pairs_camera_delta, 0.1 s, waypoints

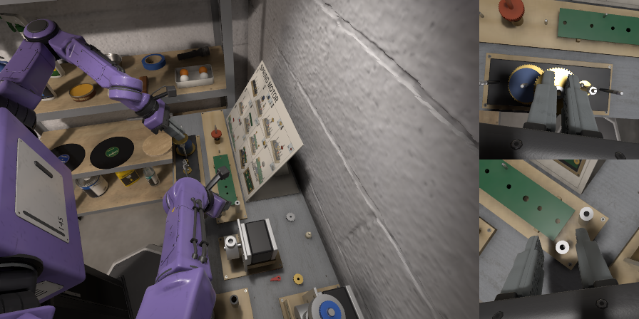R -56 125 695, 29 19 94, 83 44 -35, 36. L -199 -84 771, 50 49 72, 11 79 -61, 12. Base. Camera 721, -2 -61 -79

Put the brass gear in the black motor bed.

R: rotation rx=-0.1 ry=-0.1 rz=-0.3 | L: position x=+1 y=+5 z=+7 rotation rx=+0.3 ry=+0.3 rz=-0.2 grip=-4 | base forward=+0 left=+0 turn_left=+0.0
